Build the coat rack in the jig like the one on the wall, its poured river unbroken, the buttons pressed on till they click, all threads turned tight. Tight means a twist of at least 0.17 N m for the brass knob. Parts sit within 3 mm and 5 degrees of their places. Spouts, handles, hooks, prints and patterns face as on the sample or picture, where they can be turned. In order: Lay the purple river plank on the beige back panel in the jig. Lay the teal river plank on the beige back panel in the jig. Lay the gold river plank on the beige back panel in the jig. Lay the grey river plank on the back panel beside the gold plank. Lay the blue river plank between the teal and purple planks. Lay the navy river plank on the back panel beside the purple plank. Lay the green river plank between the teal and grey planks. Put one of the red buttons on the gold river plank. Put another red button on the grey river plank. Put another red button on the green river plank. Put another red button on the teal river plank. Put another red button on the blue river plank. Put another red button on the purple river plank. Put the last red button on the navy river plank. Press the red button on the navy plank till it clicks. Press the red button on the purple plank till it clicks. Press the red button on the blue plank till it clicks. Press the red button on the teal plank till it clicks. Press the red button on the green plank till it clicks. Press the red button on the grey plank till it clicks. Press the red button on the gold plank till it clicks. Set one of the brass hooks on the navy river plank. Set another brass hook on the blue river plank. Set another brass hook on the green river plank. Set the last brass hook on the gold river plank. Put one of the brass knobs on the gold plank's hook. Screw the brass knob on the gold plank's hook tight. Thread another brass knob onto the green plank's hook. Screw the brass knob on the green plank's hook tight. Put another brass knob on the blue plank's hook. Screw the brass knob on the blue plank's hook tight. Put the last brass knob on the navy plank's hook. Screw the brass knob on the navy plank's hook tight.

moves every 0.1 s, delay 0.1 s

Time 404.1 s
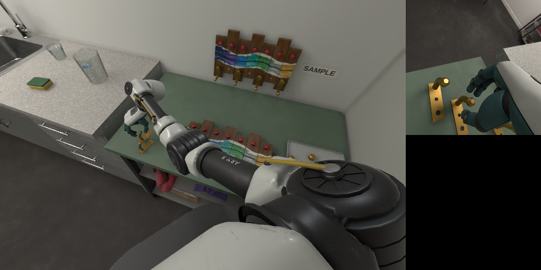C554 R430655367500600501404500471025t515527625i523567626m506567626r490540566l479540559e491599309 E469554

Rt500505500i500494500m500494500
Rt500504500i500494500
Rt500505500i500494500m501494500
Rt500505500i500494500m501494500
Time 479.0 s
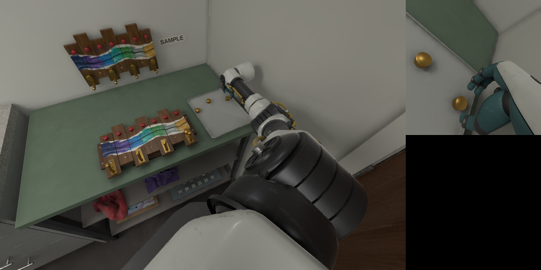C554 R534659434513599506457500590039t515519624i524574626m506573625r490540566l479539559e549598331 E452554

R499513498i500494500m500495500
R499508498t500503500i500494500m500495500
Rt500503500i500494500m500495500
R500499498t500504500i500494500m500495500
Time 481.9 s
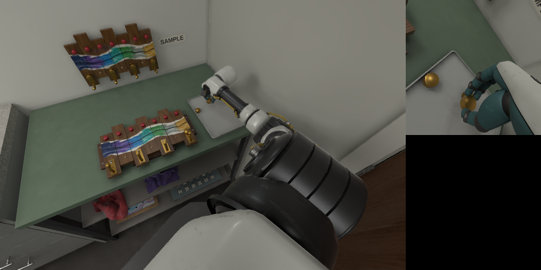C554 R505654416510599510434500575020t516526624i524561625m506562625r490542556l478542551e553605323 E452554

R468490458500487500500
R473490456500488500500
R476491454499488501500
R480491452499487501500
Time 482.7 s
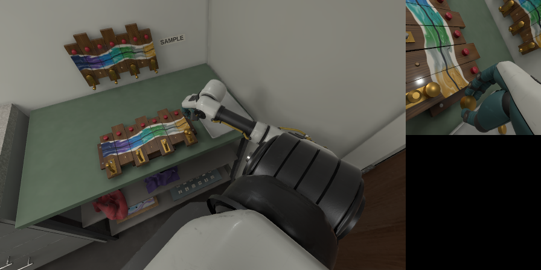C554 R487648380506599513413499550020t516526624i524561625m506562625r490542556l478542551e567606312 E452554

R497496479499495500500
R498498489
hold
R498498499
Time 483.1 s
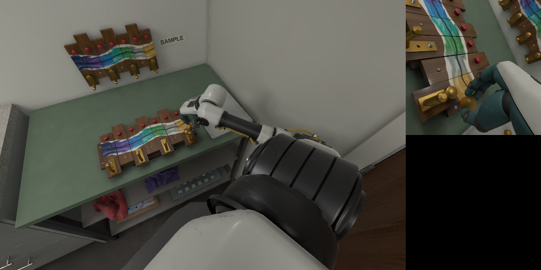C554 R487647375506599513411499546020t516526624i524561625m506562625r490542556l478542551e570605311 E452554

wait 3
R499499500
R499500501
hold
hold
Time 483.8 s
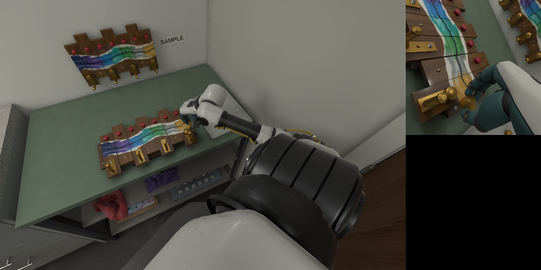C554 R487647375506599513411499546020t516526624i524561625m506562625r490542556l478542551e569605311 E452554

hold
B501502504
B504507518
B508515535
B511519545
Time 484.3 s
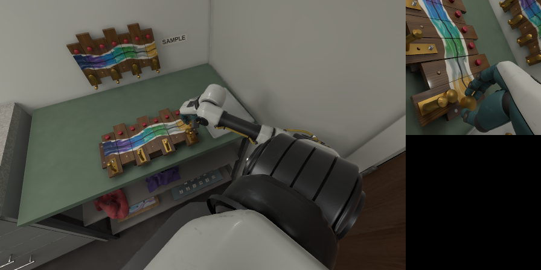C554 R486647375505599513411499546020t516526624i524561625m506562625r490542556l478542551e565605311 E452554

B511518542
B507512528
hold
hold
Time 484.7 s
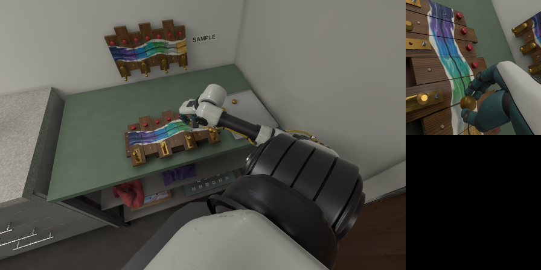C554 R488647375507599513411500546020t516526624i524561625m506562625r490542556l478542551e573605311 E452554

hold
hold
R495498499
hold
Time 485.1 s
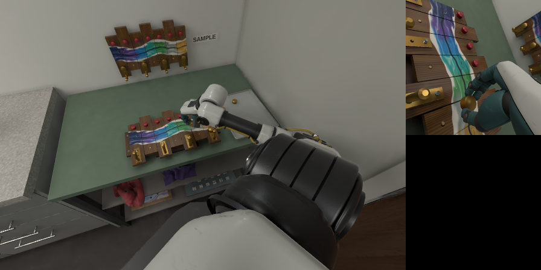C554 R486648375505599513411499546020t516526624i524561625m506562625r490542556l478542551e568605311 E452554

hold
hold
hold
hold
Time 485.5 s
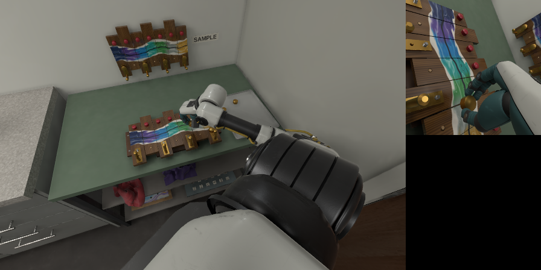C554 R487647375506599513411499546020t516526624i524561625m506562625r490542556l478542551e570605311 E452554

R499504499
R498509499
R498510499
R499506498
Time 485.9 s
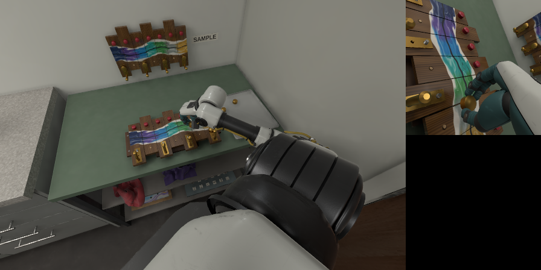C554 R486650375506599513411499546020t516526624i524561625m506562625r490542556l478542551e567608309 E452554

R497497493500499500500
R495489487500497500500
R492493480500495499500
R490503476500495499500
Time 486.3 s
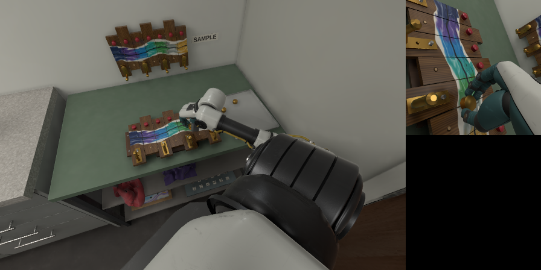C554 R485649372506599513410499543020t516526624i524561625m506562625r490542556l478542551e568609308 E452554

R491509480500496500500
R495508489
R498505496
hold
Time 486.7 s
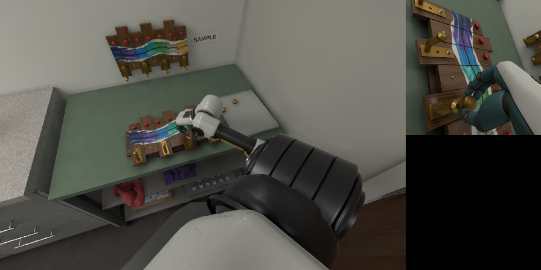C554 R483652365505599513408500539020t516526624i524561625m506562625r490542556l478542551e566613303 E452554

hold
hold
hold
R498500498
R498502498
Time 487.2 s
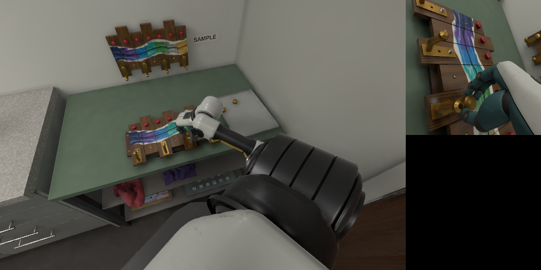C554 R483653365505599513408500539020t516526624i524561625m506562625r490542556l478542551e565614302 E452554

R498502499
R498501500
R499501499
R499502499
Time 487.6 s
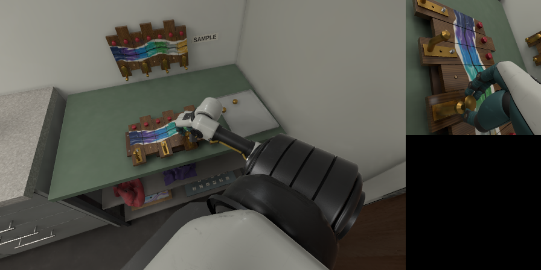C554 R482654365505599513408500539020t516526624i524561625m506562625r490542556l478542551e564615301 E452554

R499502499
R499501500
hold
hold
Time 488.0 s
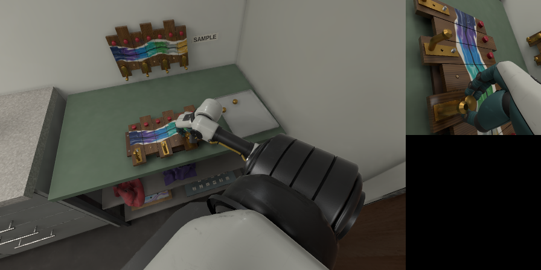C554 R482655365505599513408500539020t516526624i524561625m506562625r490542556l478542551e564616300 E452554

R499499499
hold
hold
Rt500506499i499497499m500498499
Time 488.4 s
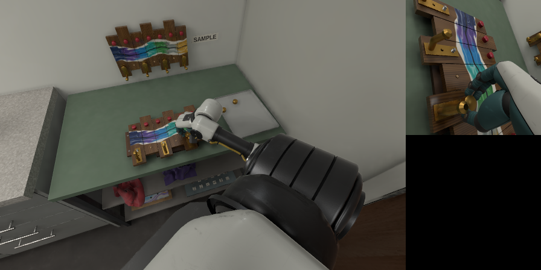C554 R482655365505599513408500539020t516526624i524561625m506562625r490542556l478542551e564616300 E452554

R498499500500498499500t500501500i500499500m500499500
R494501502499492499500t500498500i500502500m500502500
R490503504498486499500t500496500i500504500m500504500
R489501503498483500500t500491500i500515500m500512500r500499502l500499501
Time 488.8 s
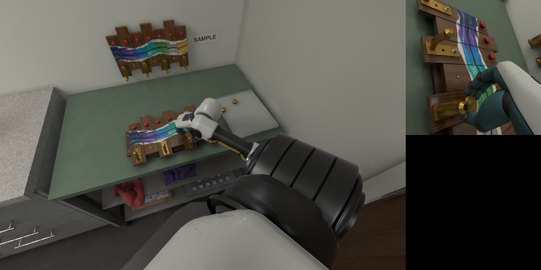C554 R482656365506599513406501534023t515524624i524561626m506563625r490542556l478542551e562616302 E452554

R490500501498482500500t499493499m500512500r501497503l501497503
R492500496497482500500t499496499r500499506l500499504
R493500492497482500500t498500499r500500504l500499503
R494500490498482500500r500499503l501500505
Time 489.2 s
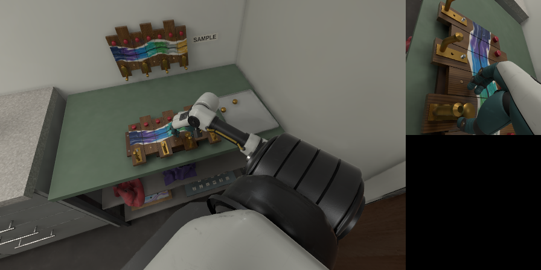C554 R478657365503599510400502507051t516509624i524576626m506576625r490540561l478540554e559614308 E452554

R493500490498481500500t499505500r500500502
R492499492497481500500t500508501r500500502l501500504
R490499494497482500500t500510501r500500502l500500502
R490499497498482500500t499513500r500500502
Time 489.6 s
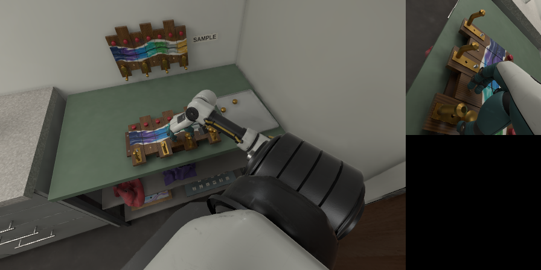C554 R476657361501600507402503481056t516505624i524576626m506576625r490540564l479539559e554614311 E452554

R491499499498482500500t497516500r500500502
R492499501497481500500t494518499
R493498504497481500500t491520499
R495498506498481501500t488517499
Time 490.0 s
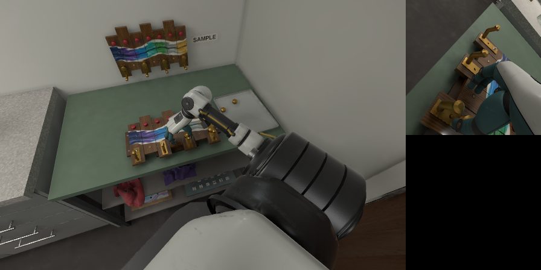C554 R474657360501600504408503460052t525509625i524576626m506576625r490540566l479539560e548615314 E452554

R499499508498480501500t483510499
R504499507498480499500t483499499
R508500505498482499500t489492500
R510500503498489499500t495489501
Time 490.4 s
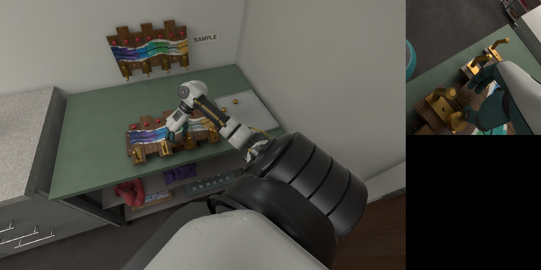C554 R475657362500600501424501434031t510530622i524576626m506576625r490540566l479539560e539614319 E452554

R510498501t500488502
R510498497500499500500t503489502
R509498494t506490501
R508499492t509493501
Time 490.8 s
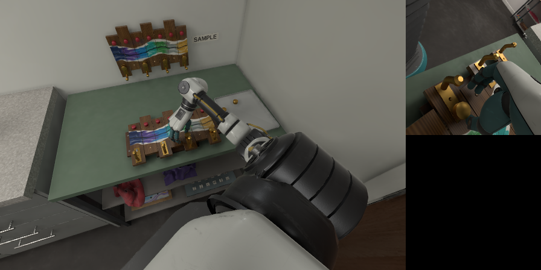C554 R479657362500600500429500429045t504516623i524576626m506576625r490540566l479539560e542613319 E452554

R505499490t511497501
R501499489t509501501
R497498489t507504500
R494498491t504506500
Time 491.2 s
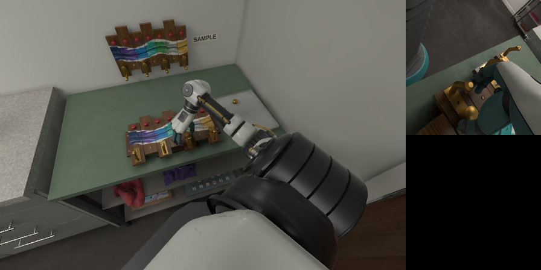C554 R480657360500600500429500429053t514508624i524576626m506576625r490540566l479539560e544613318 E452554

R492498493t502507500
R490498496t499508500
R489498498t497509500
R489499502t494509499
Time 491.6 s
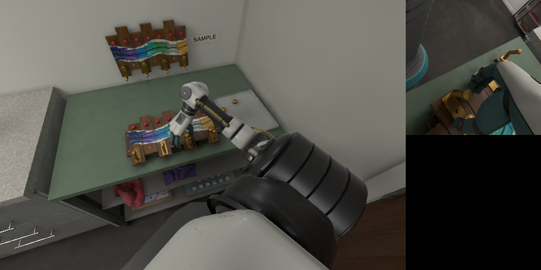C554 R478657357501600499429500430051t523510625i524576626m506576625r490540566l479539560e542615317 E452554

R490499506t491509499
R491499509
R495499512t487500500
R500499513t485494501
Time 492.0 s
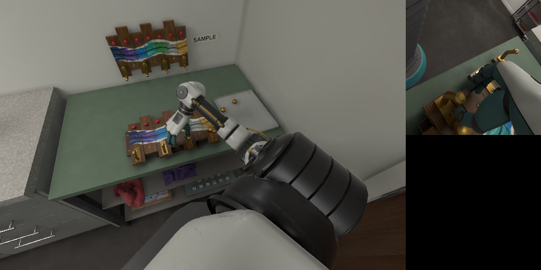C554 R475657359500600499429499430034t524526623i524576626m506576625r490540566l479539560e538615318 E452554

R505500512t485488501
R509500509t489483502
R511500505t495481502
R512500500t501483501
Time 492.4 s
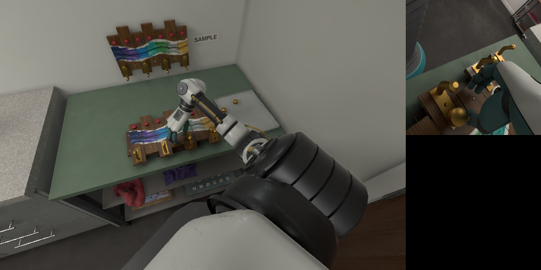C554 R476657362500600500429500430037t507524623i524576626m506576625r490540566l479539560e539614319 E452554

R510499496t505489501
R507498493t507500501
R503498491t507508501
R500499490t505509500
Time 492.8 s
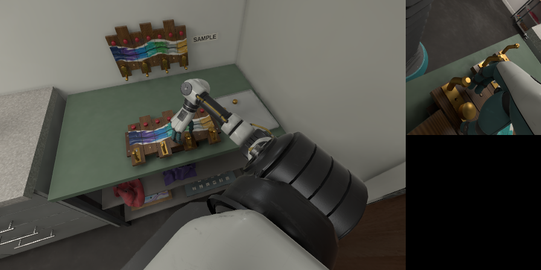C554 R480657361500600500429500430053t510508624i524576626m506576625r490540566l479539560e542613319 E452554

R497498490t504510500
R494498491t503511499
R491498492t501513499
R489498495t499514499
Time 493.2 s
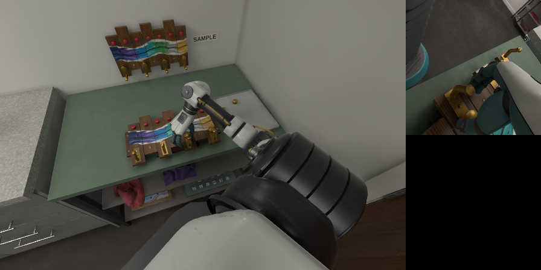C554 R479657358501600500429500430050t518511625i524576626m506576625r490540566l479539560e544614317 E452554

R487498498t496514499
R488499503t493510499
R490499507t491504499
R494499509t492499500
